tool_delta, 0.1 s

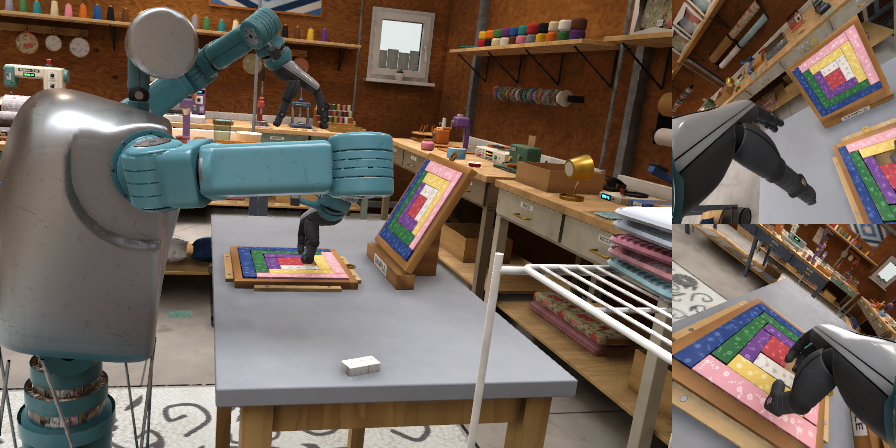R -40 368 1232, -17 99 0, -22 -3 97, 20, tips 17 22 106, 17 71 108, 6 44 74. L -71 99 1414, 0 100 0, -88 0 -48, 96, tips 15 12 123, 21 -106 124, 4 -106 125. Base. Camera 411, 2 23 97, 100 -8 0

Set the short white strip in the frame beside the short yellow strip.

R500455484501498496499t500501500i500500500m500500500 L500500500 B500500500
